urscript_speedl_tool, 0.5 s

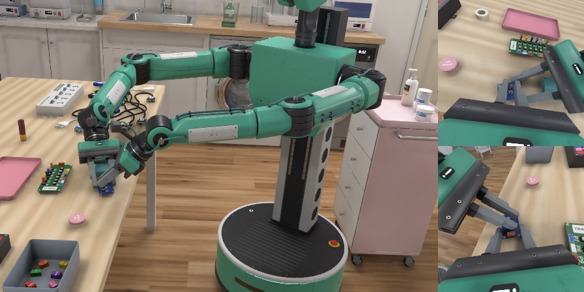R -278 605 1047, 29 62 -73, -93 0 -37, 39. L -275 587 1026, -72 70 -6, -7 1 100, 15. Camera 620, 3 41 91, 100 -6 0

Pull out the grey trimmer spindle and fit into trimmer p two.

speedl(in_tool([0.005, 0.001, -0.005, 0.01, 0.00, 0.00]), a=5) # right
rq_move(120) # right
speedl(in_tool([0.029, 0.000, -0.029, 0.00, 0.00, 0.00]), a=5) # left
rq_move(221) # left
